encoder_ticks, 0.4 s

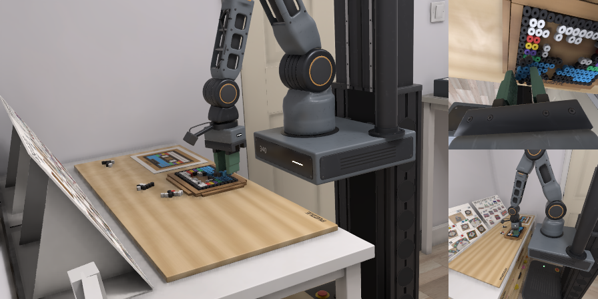R joints -5 17 145 1 18 -17, 325 24 841, 0 0 -100, 36 -93 0, 25. Torso joints 485. Base. Camera 832 1145 1208, -40 -88 -25, -90 43 -8
1993,2243,3695,2057,2255,1856,25,485,0,0,2048

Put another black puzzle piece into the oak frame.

2111,2251,3693,2050,2245,2119,20,485,0,0,2048
